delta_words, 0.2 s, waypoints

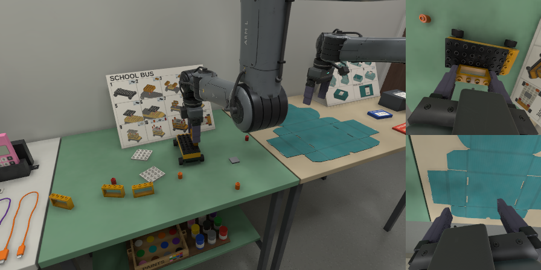R 444 366 894, 0 100 0, 80 0 60, 94. L -34 461 771, 1 100 0, -25 0 97, 63. Base. Camera 1332, 0 51 86, 100 0 0

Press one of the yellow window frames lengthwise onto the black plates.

R right 0 L down 1 tipaway 0 close 10
